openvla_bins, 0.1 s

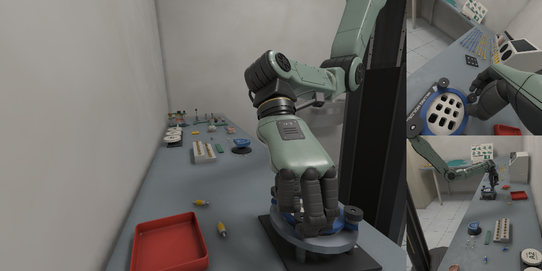R 163 130 317, 9 96 25, -3 25 -97, 33, tips 20 30 148, 31 82 150, 8 82 150, -13 48 80. Camera 317, -8 -96 -25

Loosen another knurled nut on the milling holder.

133 123 128 130 147 133 73 128 128 128 128 128 128 128 128 128 128 128 128
